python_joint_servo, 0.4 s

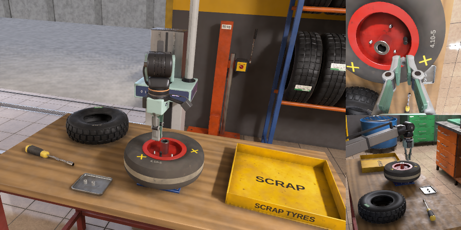R joints -15 101 203 203 0 -101 -71, 872 224 189, 0 0 -100, 100 -7 0, 9. Torso joints 566. Base. Camera 1614 427 586, -90 -19 -39, -23 97 5
arm.servo_j([-0.266, 1.758, 0.203, 0.203, -0.001, -1.755, -1.233])
arm.gripper.move(0.009)
torso.move(0.566)
base.move(0.000, 0.000, 0.000)

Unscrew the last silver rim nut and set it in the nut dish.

arm.servo_j([-0.128, 1.742, 0.217, 0.217, 0.001, -1.740, -1.397])
arm.gripper.move(0.000)
